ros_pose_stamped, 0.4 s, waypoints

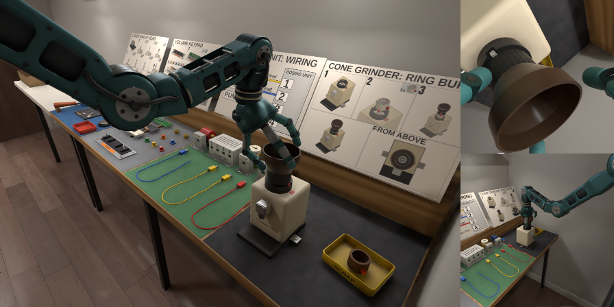R 617 -123 1038, 30 -51 -81, 39 -70 59, 100, tips 0 -58 152, 50 29 153, -51 29 153. Base. Camera 167 -449 1355, 57 65 -49, 75 -67 -1
pose: {position: {x: 0.6168, y: -0.1231, z: 1.0380}, orientation: {x: 0.920, y: 0.240, z: 0.083, w: 0.300}}
gripper: {position: 0.1001}
thumb: {thumb_x: 0.0000, thumb_y: -0.0583, thumb_z: 0.1523}
index: {index_x: 0.0503, index_y: 0.0291, index_z: 0.1526}
middle: {middle_x: -0.0507, middle_y: 0.0293, middle_z: 0.1528}
base: {forward: 0.0000, left: 0.0000, turn_left: 0.000}

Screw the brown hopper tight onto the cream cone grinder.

pose: {position: {x: 0.6194, y: -0.1223, z: 1.0365}, orientation: {x: 0.732, y: 0.603, z: 0.200, w: 0.245}}
gripper: {position: 0.1002}
thumb: {thumb_x: 0.0000, thumb_y: -0.0576, thumb_z: 0.1522}
index: {index_x: 0.0501, index_y: 0.0288, index_z: 0.1526}
middle: {middle_x: -0.0506, middle_y: 0.0288, middle_z: 0.1528}
